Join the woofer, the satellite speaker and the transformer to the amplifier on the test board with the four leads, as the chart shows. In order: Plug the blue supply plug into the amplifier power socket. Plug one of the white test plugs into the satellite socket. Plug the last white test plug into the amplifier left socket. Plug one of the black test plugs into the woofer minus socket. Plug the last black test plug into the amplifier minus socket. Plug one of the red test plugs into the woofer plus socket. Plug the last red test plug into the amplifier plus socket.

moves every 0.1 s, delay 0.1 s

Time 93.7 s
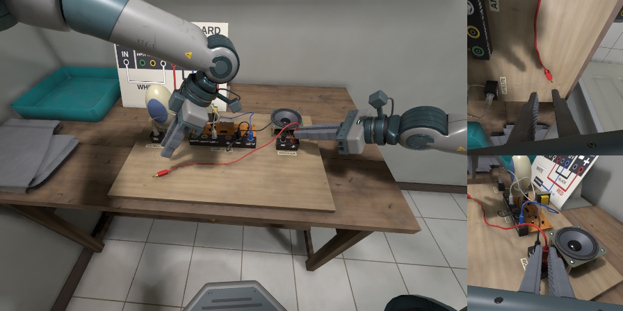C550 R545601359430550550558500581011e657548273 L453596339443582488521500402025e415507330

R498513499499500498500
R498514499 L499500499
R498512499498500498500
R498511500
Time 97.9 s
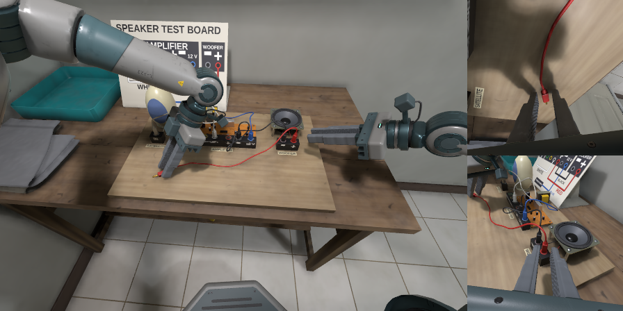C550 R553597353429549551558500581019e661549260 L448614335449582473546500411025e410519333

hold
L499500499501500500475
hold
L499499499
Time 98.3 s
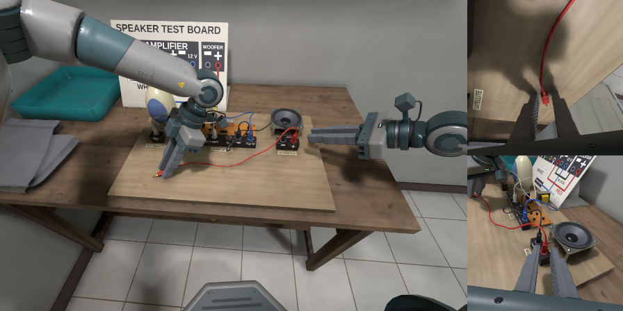C550 R553597353429549551558500581019e661549260 L449615335449582474546500411011e410519333

hold
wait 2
R498495494499500498500 L499496499500500499500
R498491488497500496500 L499492499501499498500
R497483479495500493500 L500485498502498496500
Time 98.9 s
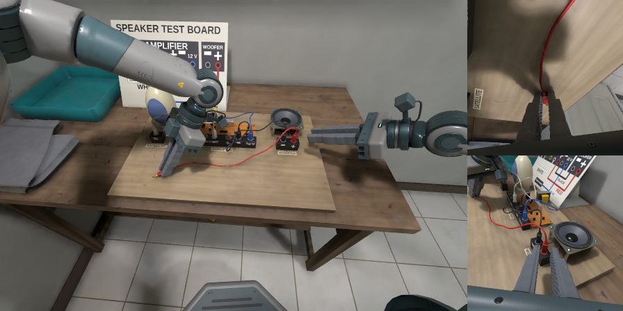C550 R553597352430550550558500581019e661549260 L448614335449582474546500411011e409518333

R497477471493500490500 L502479496503496493500
R496472465492500487500 L506476492505494490500
R497472464491500487500 L509475488508492488500
R497477470493500489500 L513478484510491486500
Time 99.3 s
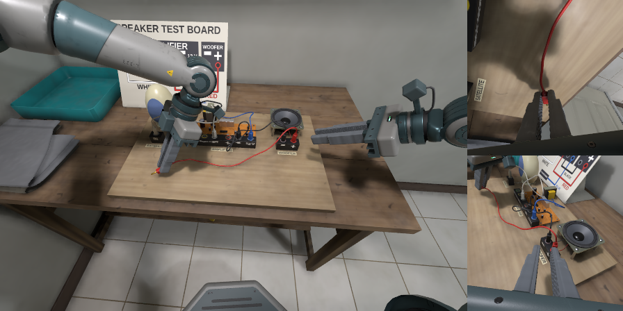C550 R552589343436562546558500581019e661546259 L450607333458587475551500414011e402513329

R498484478494499492500 L516479483511490484500
R498491487497499495500 L519482484512489483500
R499495493 L520485488512489483500
R499498497 L521488496513489483500
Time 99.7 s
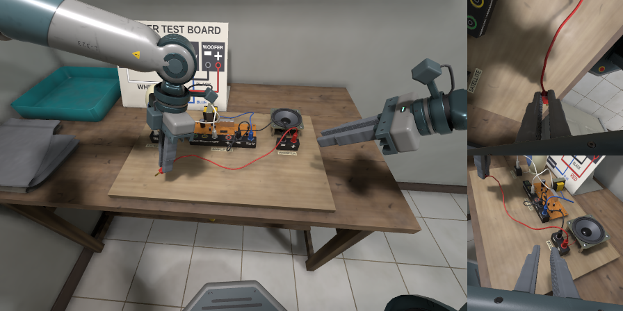C550 R552584336442570542558500581019e661543260 L457600328480597486562501422011e391508322

L521491502513489484500e477494484
L521494508514489484500
L521496511515489485500
L522496512516489485500
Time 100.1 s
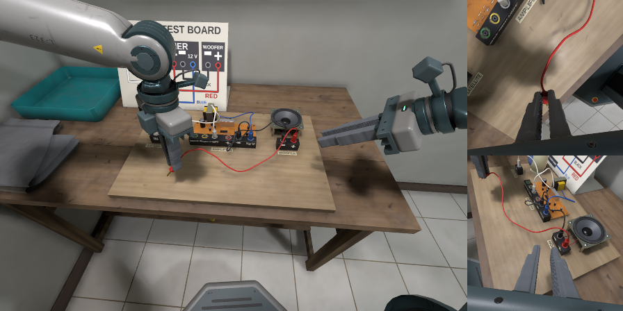C550 R552584336442570541558500581019e661543260 L464598330500600500572501430011e384506317

L522496513516489485500
L522496513517489486500
L522496514517489487500
L522496514518489488500
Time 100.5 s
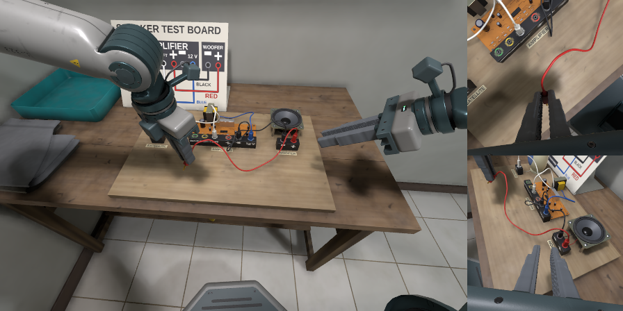C550 R552584336442570541558500582019e661543260 L471597334513597518580501439011e381506315

L522497514518489488500
L522497513518490489500
L522497513519490489500
L522497516519489490500e524513521
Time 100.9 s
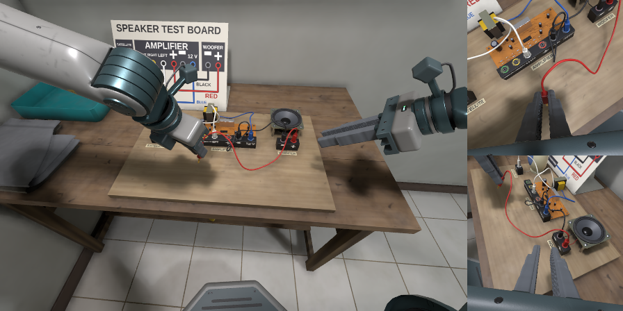C550 R552584336442570541558500581019e661543260 L479596339522589540587501450011e385509319

L519497514515491492500e522512519
L512497509509495495500e515507512
hold
hold
